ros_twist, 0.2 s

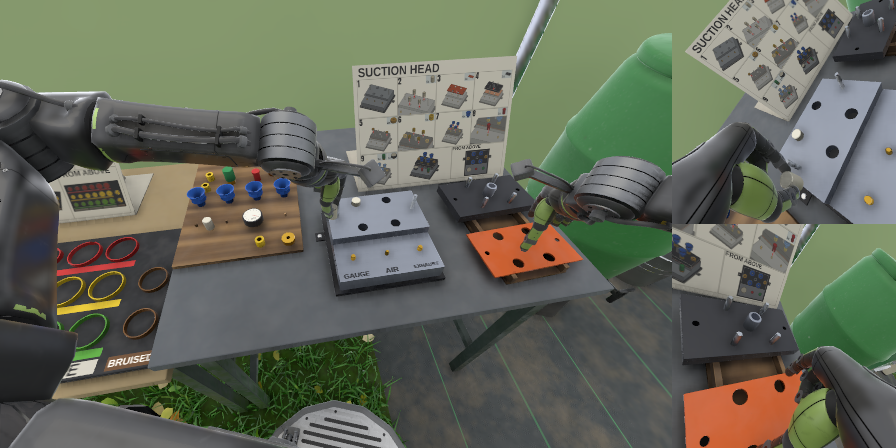R 523 -308 84, 1 1 -100, 93 -37 1, 59, tips 15 -4 124, 15 98 125, 6 44 74, -10 40 66, -21 39 60. L 467 88 128, -1 1 -100, -98 19 1, 6, tips 15 -32 124, 15 -61 125, 6 -45 62, -10 -42 56, -22 -42 51. Base. Head 10 49. Camera 100 13 509, 65 12 -75, 18 -98 0

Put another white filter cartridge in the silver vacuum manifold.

right_twist: {linear: {x: 0.000, y: -0.003, z: -0.001}, angular: {x: 0.00, y: 0.00, z: 0.00}}
right_gripper: {position: 0.059}
right_thumb: {thumb_x: 0.000, thumb_y: 0.000, thumb_z: 0.000}
right_index: {index_x: 0.000, index_y: 0.000, index_z: 0.000}
right_middle: {middle_x: 0.000, middle_y: 0.000, middle_z: 0.000}
right_ring: {ring_x: 0.000, ring_y: 0.000, ring_z: 0.000}
right_little: {little_x: 0.000, little_y: 0.000, little_z: 0.000}
left_twist: {linear: {x: 0.049, y: -0.193, z: -0.037}, angular: {x: 0.00, y: 0.00, z: 0.00}}
left_gripper: {position: 0.000}
left_thumb: {thumb_x: 0.000, thumb_y: 0.000, thumb_z: 0.000}
left_index: {index_x: 0.000, index_y: 0.000, index_z: 0.000}
left_middle: {middle_x: 0.000, middle_y: 0.000, middle_z: 0.000}
left_ring: {ring_x: 0.000, ring_y: 0.000, ring_z: 0.000}
left_little: {little_x: 0.000, little_y: 0.000, little_z: 0.000}
cmd_vel: {linear: {x: 0.000, y: 0.000}, angular: {z: 0.00}}
head: {pan: 0.00, tilt: 0.00}
